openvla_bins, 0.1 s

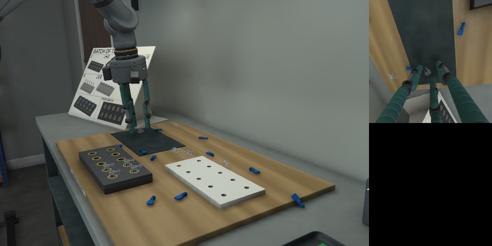R -139 6 950, 10 93 34, -48 35 -81, 42. Base. Camera 278, -4 -97 -25

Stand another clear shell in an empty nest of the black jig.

128 130 128 128 128 128 65 128 128 128
